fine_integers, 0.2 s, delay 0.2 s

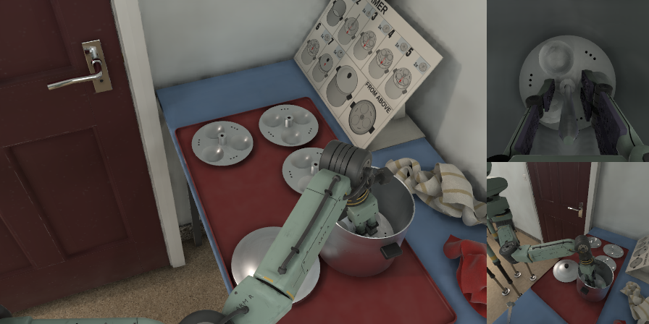R 909 -215 71, 32 -8 -95, -25 -97 0, 37. Camera 351 -474 914, 44 49 -75, 74 -67 0
90901,-21502,7120,30354,-3800,5075,3667

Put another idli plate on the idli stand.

90925,-21469,16244,30348,-3797,5087,3667
